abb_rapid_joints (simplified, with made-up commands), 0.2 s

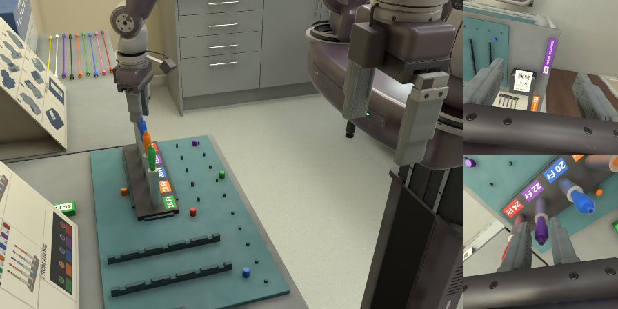R joints 18 38 39 70 0 33 10, 475 -328 155, 0 0 -100, 48 88 0, 28. L joints 22 -5 -4 139 0 50 -22, 269 275 406, 0 1 -100, 0 100 1, 94. Torso joints 914. Base. Camera 556 636 644, -26 -80 -54, -95 30 1
T_ROB_R: MoveAbsJ [18.5,37.5,38.9,70.3,-0.1,33.4,10.5], v10, fine, tool0;
T_ROB_R: g_MoveTo 28.0;
T_ROB_L: MoveAbsJ [22.2,-5.4,-3.6,139.0,-0.5,49.7,-22.0], v10, fine, tool0;
T_ROB_L: g_MoveTo 94.0;
Set_torso [914.3];
Set_base [0.0,0.0,0.0];

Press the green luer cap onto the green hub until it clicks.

T_ROB_R: MoveAbsJ [18.5,36.3,38.8,71.0,-0.1,34.1,9.0], v40, fine, tool0;
Set_base [-0.1,0.0,0.0];
